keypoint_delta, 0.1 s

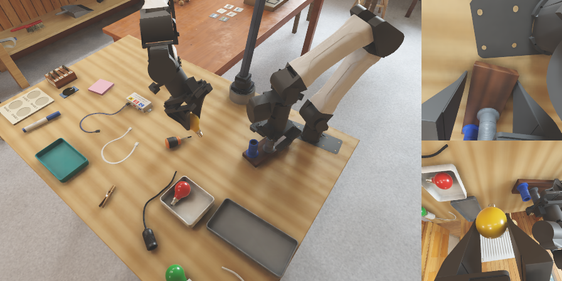R -69 514 499, 48 83 -30, 54 -1 84, 44. L 215 681 581, 0 100 2, 66 1 -75, 75. Camera 696, -2 77 64, 100 3 0

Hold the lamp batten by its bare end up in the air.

R500500500502500504498500496
